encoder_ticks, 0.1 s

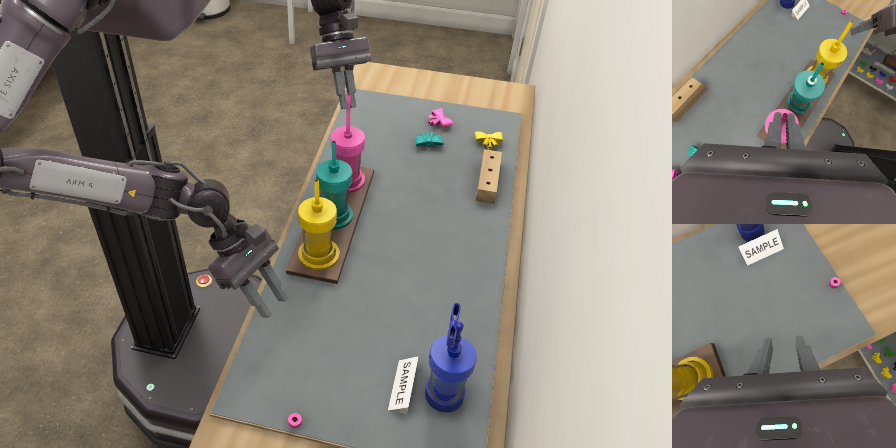R joints -35 44 -24 113 24 -46 51, 334 -309 894, 53 -21 -82, -37 -93 0, 33. L joints -1 61 -32 126 -44 -22 49, 366 117 1026, 30 -54 -79, -87 -49 0, 6. Torso joints 929. Base. Camera 614 -995 1823, -17 69 -71, 97 24 1
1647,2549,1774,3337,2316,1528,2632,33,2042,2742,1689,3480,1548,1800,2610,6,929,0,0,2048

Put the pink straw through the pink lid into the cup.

1647,2549,1774,3338,2316,1528,2632,33,2027,2721,1667,3442,1583,1796,2557,0,928,0,0,2048
